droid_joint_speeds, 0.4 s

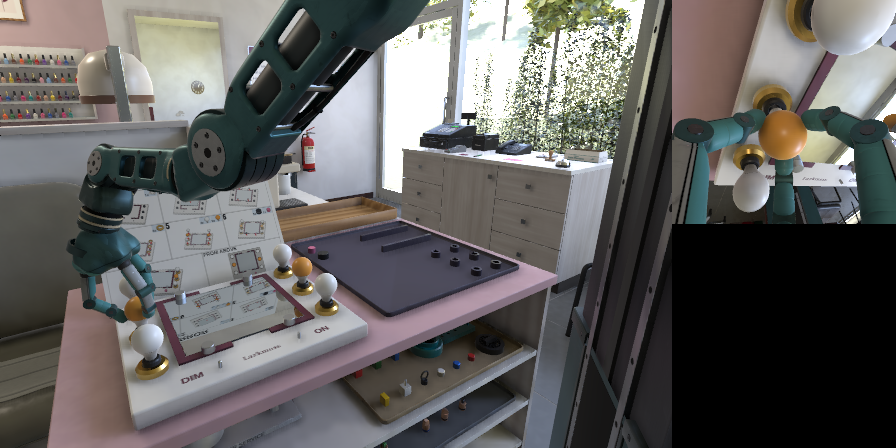R joints 12 41 48 21 -75 121, 587 -97 93, -19 -18 -97, -69 -67 26, 38, tips 0 -27 152, 23 13 152, -24 14 152. Torso joints 837. Base. Camera 64 347 427, 32 -90 -30, -95 -33 -2

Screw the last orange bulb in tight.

[0.00, 0.02, -0.04, 0.02, -0.01, -0.09, 0.72, 0.000, -0.034, 0.011, 0.041, 0.024, 0.017, -0.049, 0.023, 0.021, 0.000, 0.000, 0.000, 0.000]
